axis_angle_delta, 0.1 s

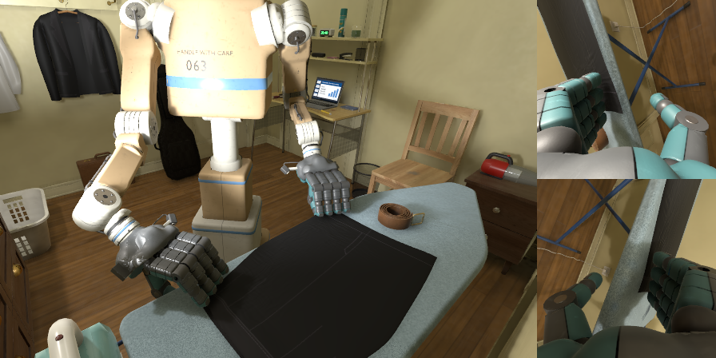R 609 79 868, 16 77 -62, 13 61 79, 90, tips 0 -59 180, 43 56 183, 14 56 183, -14 56 183, -43 56 183. L 262 374 872, 66 25 -71, -66 -26 -70, 87, tips 0 59 180, 43 -54 184, 14 -54 184, -14 -54 184, -43 -54 184. Camera 1027 274 1359, -89 -9 -45, -11 99 1

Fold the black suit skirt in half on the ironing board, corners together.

right position: 1.9 3.3 -0.2; rotation: 0.92 -0.28 0.28 0.8; gripper: 9.0; thumb: 0.0 0.0 0.0; middle: 0.0 0.0 0.0; ring: 0.0 0.1 0.0; little: 0.0 0.0 0.0
left position: 0.8 1.0 -0.2; rotation: 0.48 0.57 0.66 0.1; gripper: 8.9; thumb: 0.0 0.1 0.0; index: 0.0 -0.3 0.0; middle: 0.0 -0.2 0.0; ring: 0.0 -0.2 0.0; little: 0.0 -0.3 0.0
